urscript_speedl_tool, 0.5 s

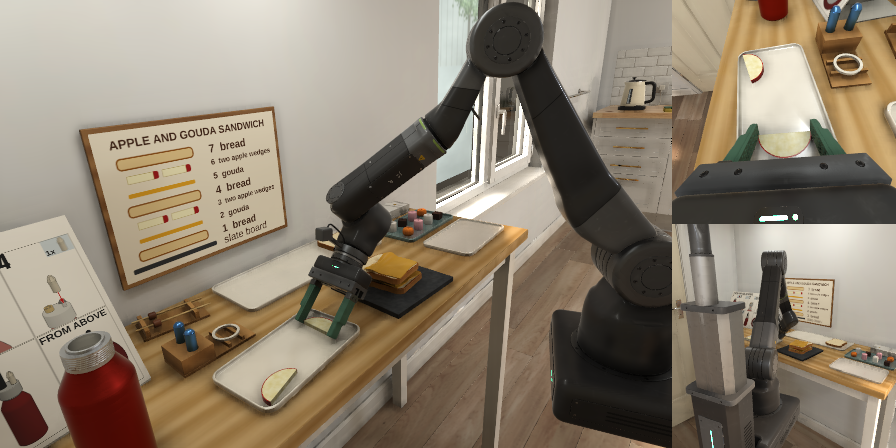R -63 422 645, -48 70 -52, -74 0 68, 73. Base. Camera 1294, -2 34 94, 100 7 0

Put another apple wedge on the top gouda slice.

speedl(in_tool([0.012, 0.001, -0.013, 0.00, 0.00, 0.00]), a=5)
rq_move(97)
set_base([0.000, 0.000, 0.000])
